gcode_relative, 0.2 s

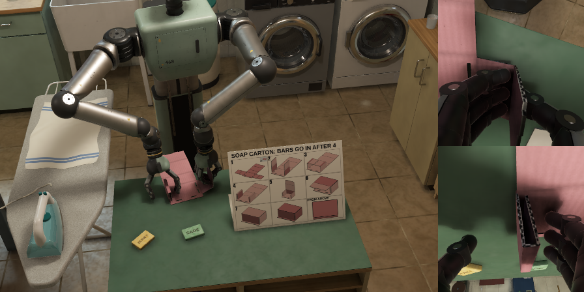R 456 -184 31, 51 5 -86, -5 100 3, 80, tips 0 -50 145, 23 47 147, 0 47 147, -23 47 147. L 436 4 37, -1 5 -100, -5 100 5, 3, tips 0 12 143, 23 -10 145, 0 -10 144, -23 -10 144. Base. Camera 1971 -324 1561, -73 18 -66, 27 96 -4

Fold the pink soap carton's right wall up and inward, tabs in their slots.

T1 G91 G1 X0.0 Y0.0 Z0.0 A0.0 B0.0 C0.0 S80.0
T1 M100 (index) 0.0 0.3 -0.9
T2 G91 G1 X0.4 Y-2.1 Z1.9 A8.4 B0.0 C-0.1 S0.0
T2 M100 (ring) 0.0 1.6 -0.5
